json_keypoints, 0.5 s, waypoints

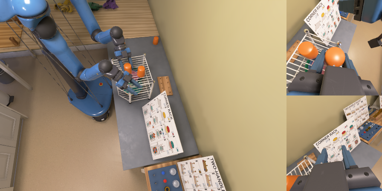R 564 -393 1208, 81 -30 -50, -34 -94 0, 44. L 489 -221 1177, 35 -61 -71, -87 -50 0, 51. Base. Camera 570 -815 1997, 4 44 -90, 100 6 7
{"right": {"points": [466.3, -357.4, 1267.7, 574.8, -363.0, 1207.6, 553.0, -422.9, 1207.6]}, "left": {"points": [446.0, -148.5, 1262.6, 457.7, -239.3, 1177.3, 519.4, -203.6, 1177.5]}, "base": [0.0, 0.0, 0.000]}

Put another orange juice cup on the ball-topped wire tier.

{"right": {"points": [465.9, -357.2, 1267.8, 574.4, -362.8, 1207.8, 552.7, -422.7, 1207.8]}, "left": {"points": [446.7, -152.2, 1251.3, 462.6, -240.6, 1166.0, 515.8, -209.8, 1166.2]}, "base": [-0.1, 0.1, 0.000]}
